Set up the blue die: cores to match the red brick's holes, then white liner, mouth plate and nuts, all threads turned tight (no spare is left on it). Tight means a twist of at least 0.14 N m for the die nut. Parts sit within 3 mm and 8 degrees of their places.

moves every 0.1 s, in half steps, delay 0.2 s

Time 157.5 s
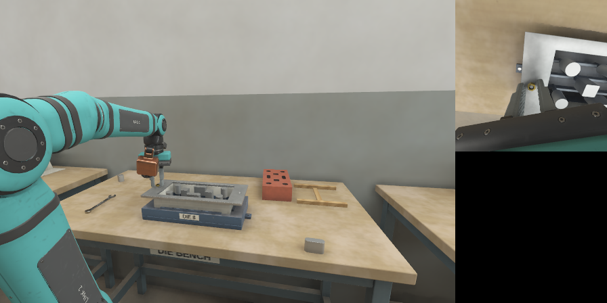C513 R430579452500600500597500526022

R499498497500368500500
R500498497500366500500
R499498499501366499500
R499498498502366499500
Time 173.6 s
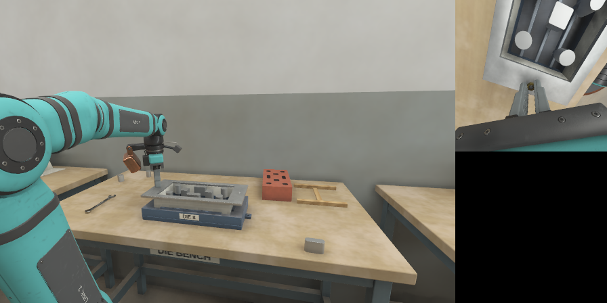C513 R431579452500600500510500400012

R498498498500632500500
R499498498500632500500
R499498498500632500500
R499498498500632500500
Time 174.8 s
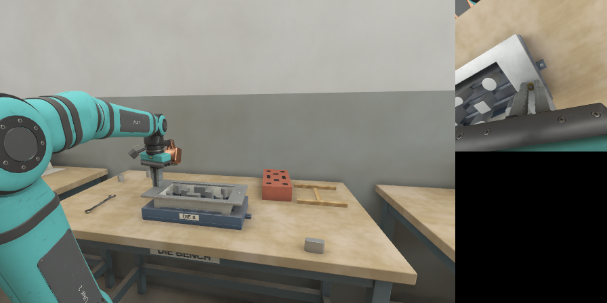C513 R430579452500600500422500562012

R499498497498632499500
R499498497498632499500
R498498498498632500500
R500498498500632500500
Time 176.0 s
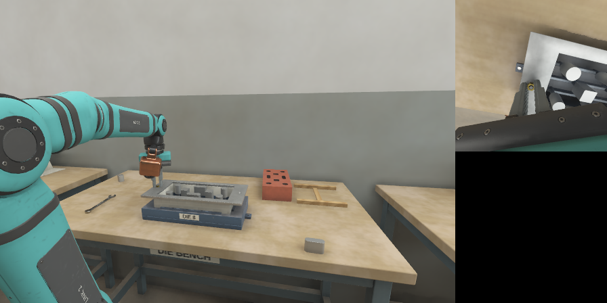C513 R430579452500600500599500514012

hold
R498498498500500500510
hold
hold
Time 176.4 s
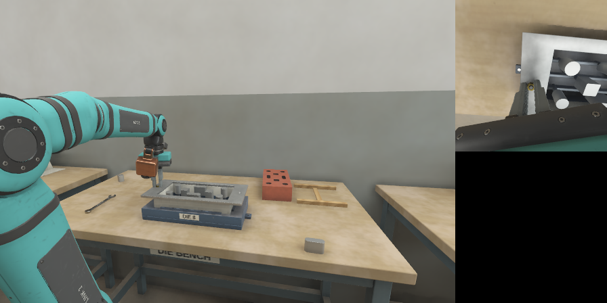C513 R430579452500600500599500511016

hold
R500498498500496502500
R500498498500468500500
R500498498500430500500
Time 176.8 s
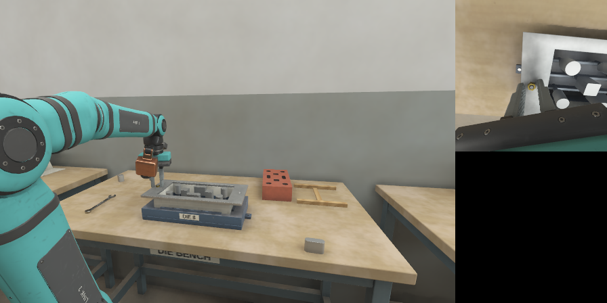C513 R430579452500600500599500512022

R500498498500396500500
R501498498500376500500
R499498497500368500500
R498498499500366500500
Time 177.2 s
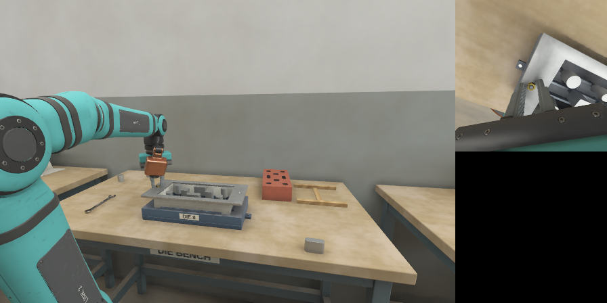C513 R430579452500600500580500560022

R499498498500366500500
R499498498500364500500
R499498498502364499500
R500498498502364500500
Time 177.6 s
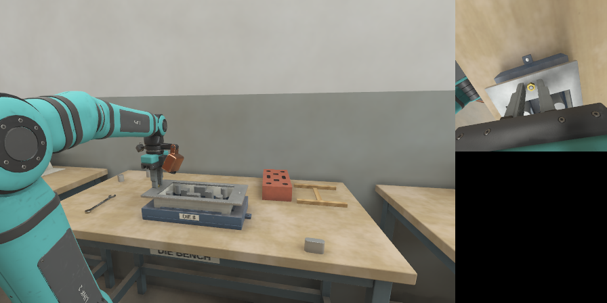C513 R430579452500600499509501600022

R500498498502366500500
R501498498500366500500
R499498497500366500500
R500498497500364500500
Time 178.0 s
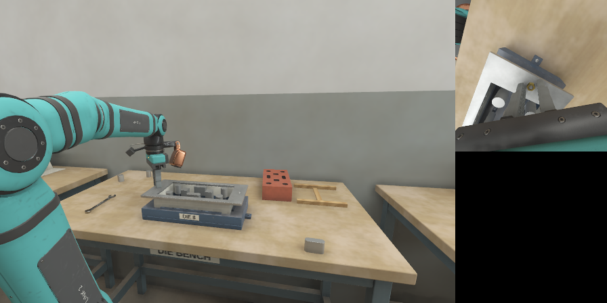C513 R430579452500600500432500574022

R500498497500364500500
R501498497501366502500
R500498498500366502500
R500496498500366500500
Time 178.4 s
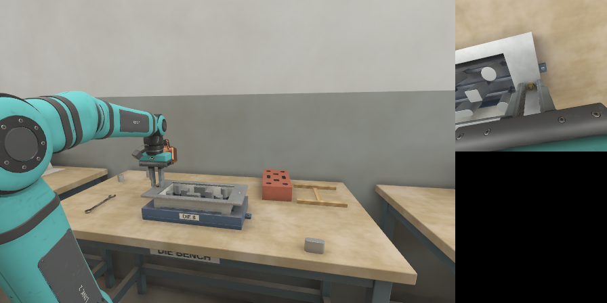C513 R430579452500600500401500489022

R500496498500364500500
R500498500500368500500
R500498500500394500500
R499498499500430500496
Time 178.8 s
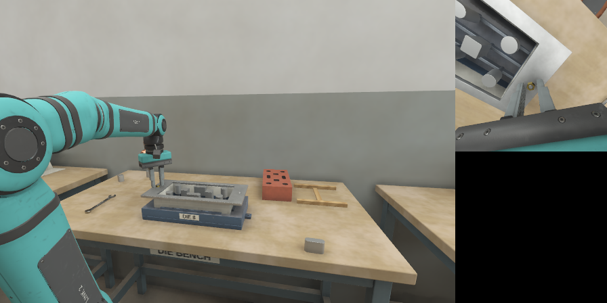C513 R430579452501600500433500426022

R499498498501466502500
R501498497501490502482
R501498497500526500500
R501498497500562500500
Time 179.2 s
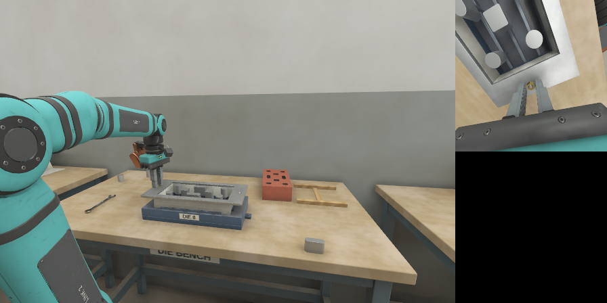C513 R430579452500600500460500408012

R501498497500596500500
R501498497500616500500
R500498497500626500500
R500498497500630500500
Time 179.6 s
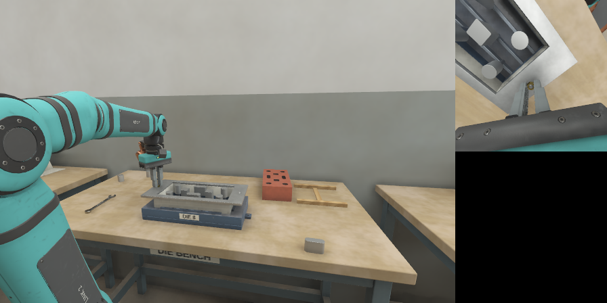C513 R430579452500600500422500438012

R499498497500630500500
R499498498500630500500
R498498496498630500500
R500498496498630500500
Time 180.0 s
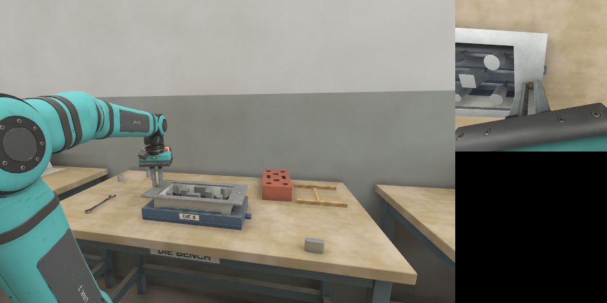C513 R431579452500600500402500522012

R499498496500630500500
R498500497500630500500
R497500497499630498500
R498500496497630500500
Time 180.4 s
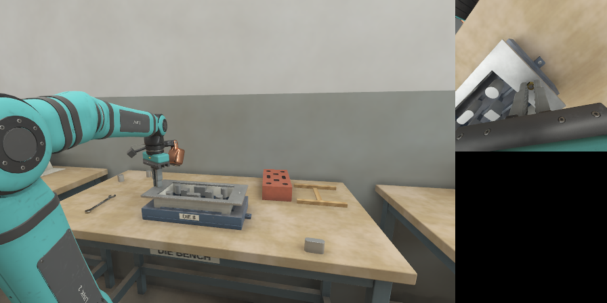C513 R431579452500600501439500579012

R499500497497630501500
R499500498500630500500
R498500498500630500500
R498500498500626500500
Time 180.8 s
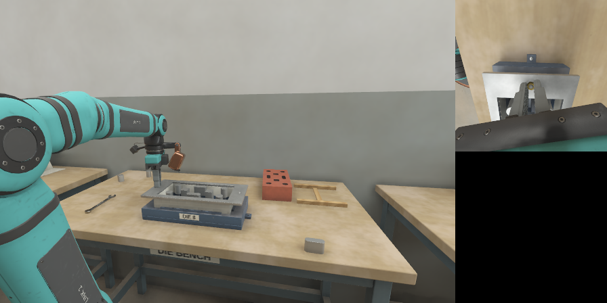C513 R431579452500600500515500599012

R497500499500594500500
hold
hold
hold
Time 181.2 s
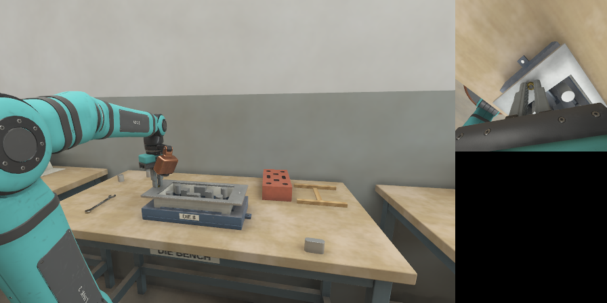C513 R431579452500600500569500573012

hold
R499498499500500500515
hold
hold
hold
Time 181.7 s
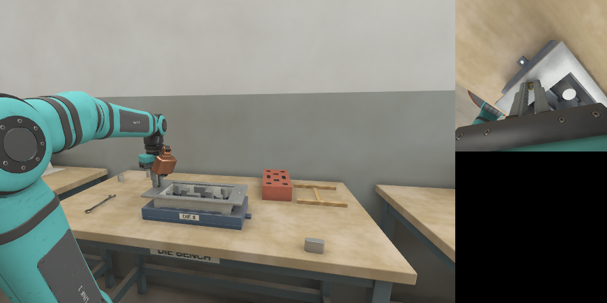C513 R431579452500600500569500572027

R499494499
R499484499
R492472497501496501500
R476466492501490501500
R452472487500480500500
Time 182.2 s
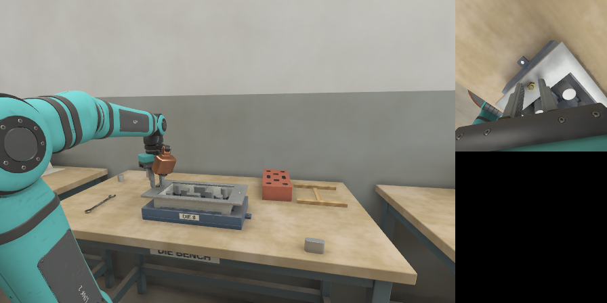C513 R430577452500600500569500573027

R420482484500468500500
R392492479498456501500
R374496474498448501500
R363498472498442501500
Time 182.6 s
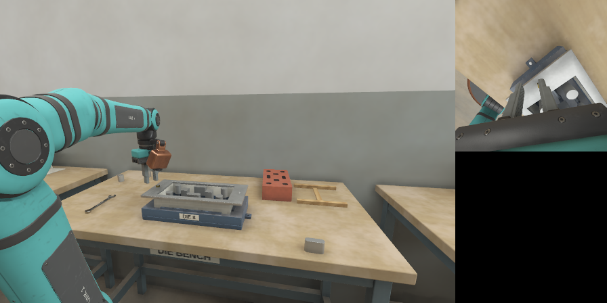C513 R418573449500600500556500583027

R358498471501442502500
R357500470501442502500
R357500471501442502500
R357500470499440502500
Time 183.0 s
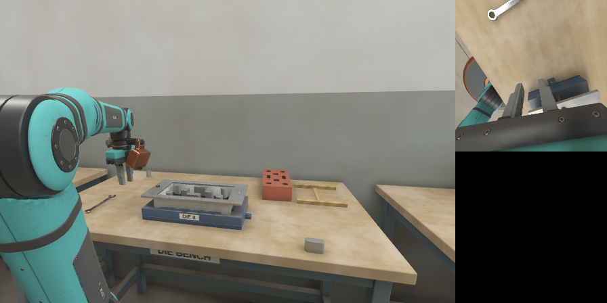C513 R394573445501600500524500597027

R356498472498440502500
R358500471498440502500
R357502472500442502500
R361512471500442502500
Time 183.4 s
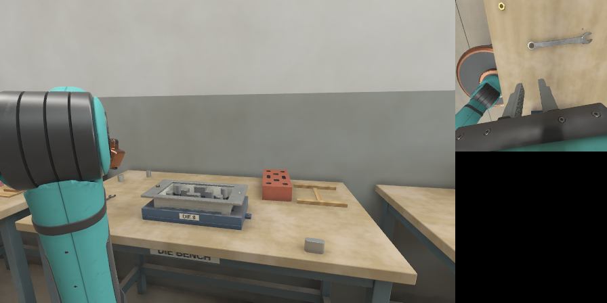C513 R372573441501600500492500600027

R365530471500444502500
R382552474499452504500
R412574482498464504500
R445580489499478502500
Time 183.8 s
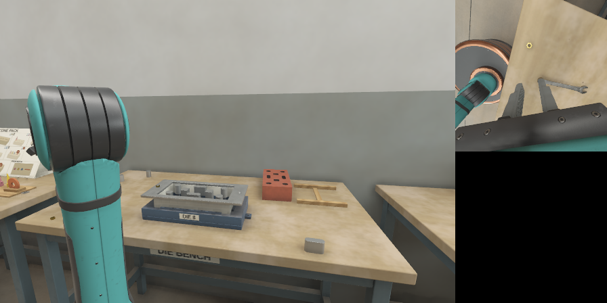C513 R348577436501600500458500591027

R474566492
R490544497
R499520497
R501506498501500503500
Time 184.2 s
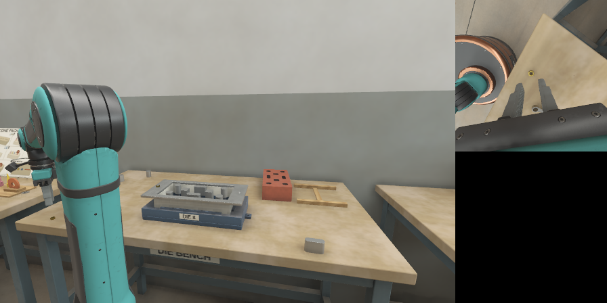C513 R338589434501600500447501585027

hold
hold
hold
R503508499500498500500
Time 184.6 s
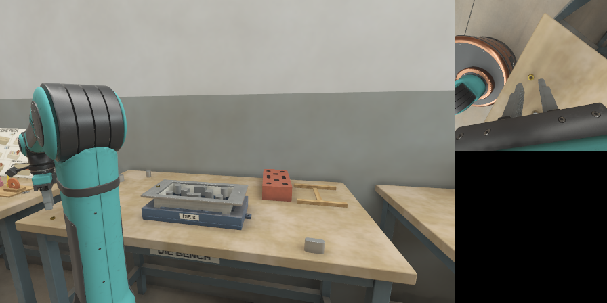C513 R338591434500600500447500585027

R504520498
R504540498
R504550498500498500500
R504550498
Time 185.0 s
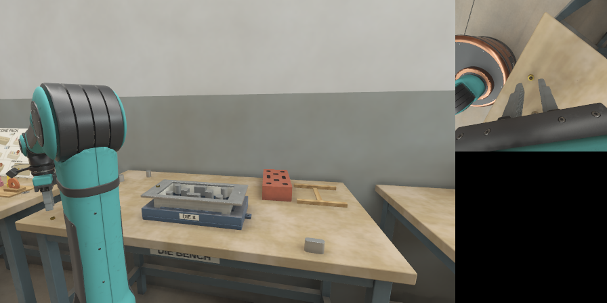C513 R338594434500600500446500584027

R501536498
R502520497
hold
R501500498
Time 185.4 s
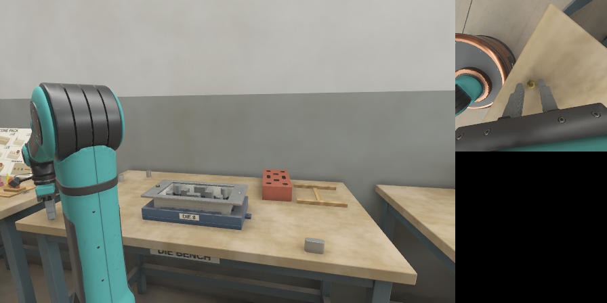C513 R338602434500600500445500584027

hold
R501498498500500500473
hold
hold
hold
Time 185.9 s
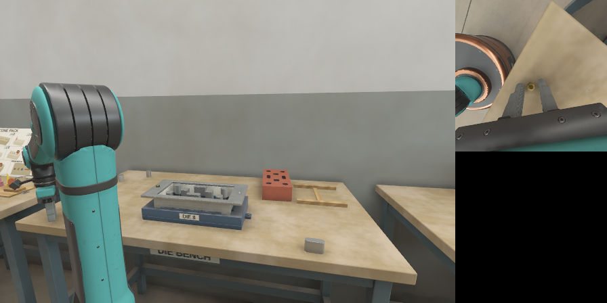C513 R338603434500600500445500584016

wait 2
R501484498
R501468498
R501438498
R504414498500498500500
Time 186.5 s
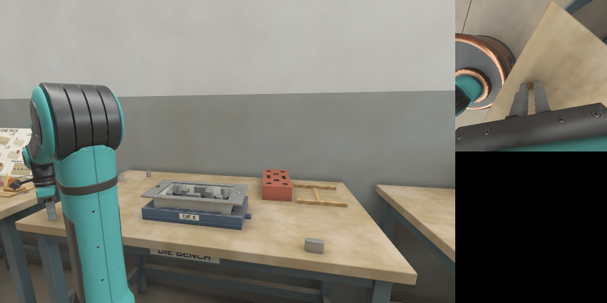C513 R338601434500600500445500584012

R518390498500490500500
R540378497500478500500
R574390497500462500500
R604412497500446500500
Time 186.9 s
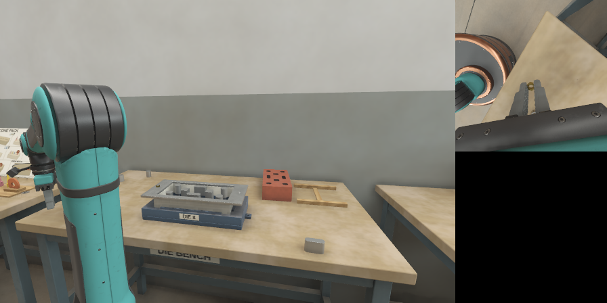C513 R341583434500600500441500581012

R629446498500434500500
R641470500501428499500
R646490500502424499500
R648498498502422499500
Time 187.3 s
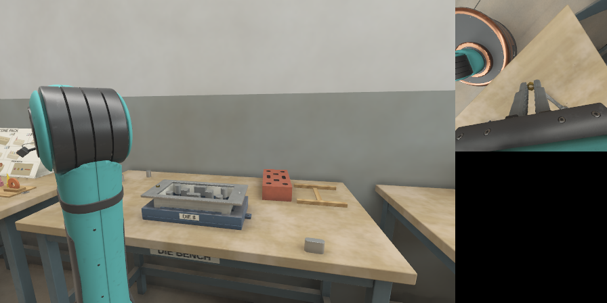C513 R358572434499600499419500559012

R648500499502422499500
R647500498501422497500
R645500500502424498500
R643500499502426498500
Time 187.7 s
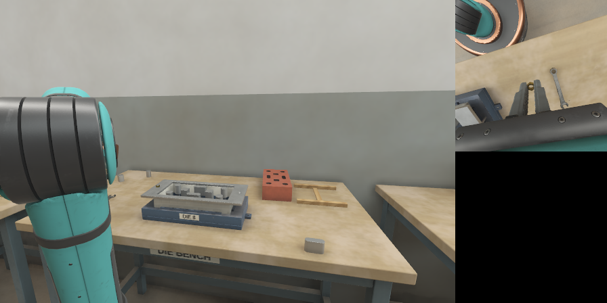C513 R384571434499600499401499515012

R640500500502428498500
R637500499503428496500
R634502501501428496500
R630502499501430496500
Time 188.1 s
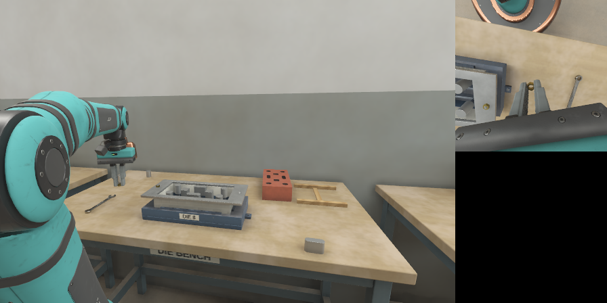C513 R409571434498600500405498470012

R630500500499432497500
R631500499499432497500
R635500501500430497500
R639500499500428497500
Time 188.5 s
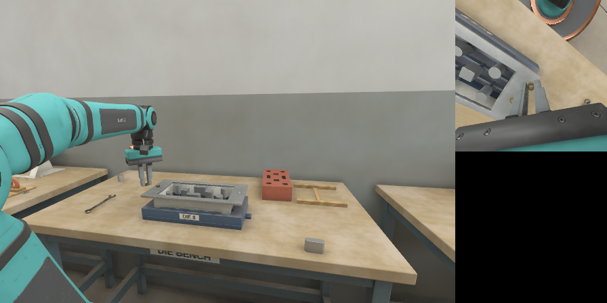C513 R432571434499600500426499433012

R641500499500426497500
R645502500501424497500
R647502499501424497500
R649502501499424496500
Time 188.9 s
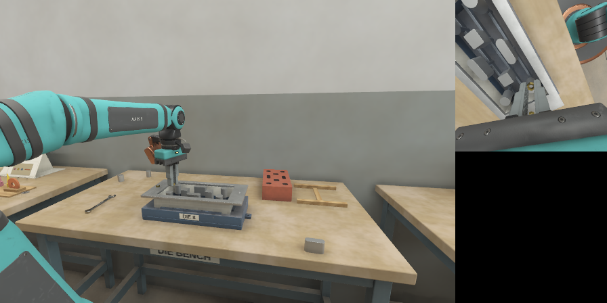C513 R459571435499600500467500406012

R649500499499422496500
R649500500500422496500
R646502498500424498500
R632502498498432498500
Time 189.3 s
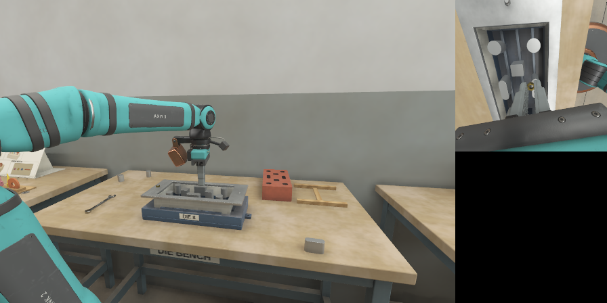C513 R482571435499600500508500400012

R612504498499442498500
R582504499499458497500
R552504498499472497500
R526502498
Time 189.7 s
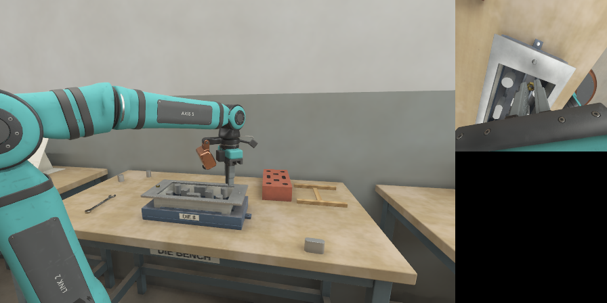C513 R504571435499600500547500412012

hold
hold
hold
R498508499
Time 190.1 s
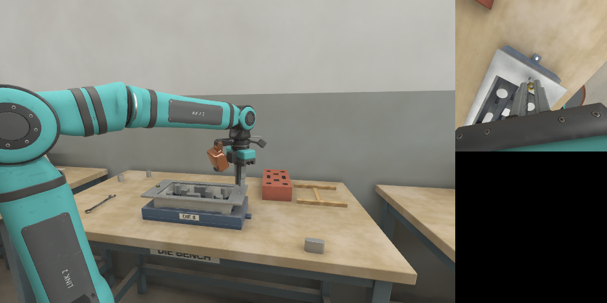C513 R509572435500600499554500416012

R497516501
R496524500
R497526498
R497522498
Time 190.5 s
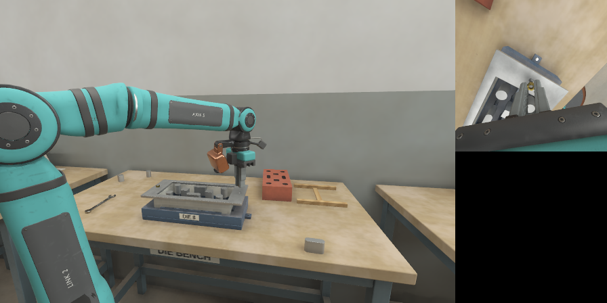C513 R509575435500600499554500416012

R498516499502508501500
R498508499500544500500
R498504499500586500500
R498502499500616500500
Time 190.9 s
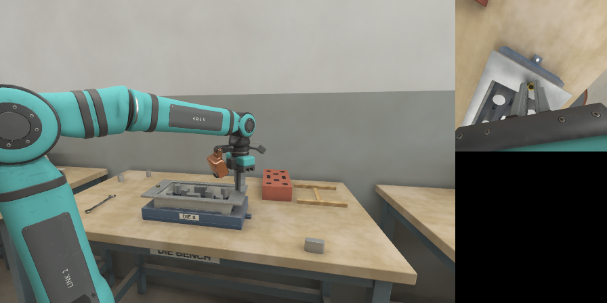C513 R509578435500600500548500412012

R498502499502626501500
R498502500502628500500
R498502500500628500500
R498502500500630500500
